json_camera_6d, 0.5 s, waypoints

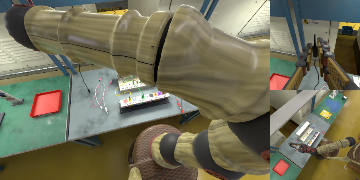R -334 -272 430, -45 -53 72, 87 -42 25, 12. Base. Camera 923, 0 -52 -85
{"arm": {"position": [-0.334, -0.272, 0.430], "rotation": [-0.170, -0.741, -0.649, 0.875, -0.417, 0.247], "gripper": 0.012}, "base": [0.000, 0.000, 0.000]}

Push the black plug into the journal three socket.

{"arm": {"position": [-0.334, -0.272, 0.430], "rotation": [-0.170, -0.741, -0.650, 0.875, -0.417, 0.247], "gripper": 0.007}, "base": [0.001, 0.000, 0.000]}
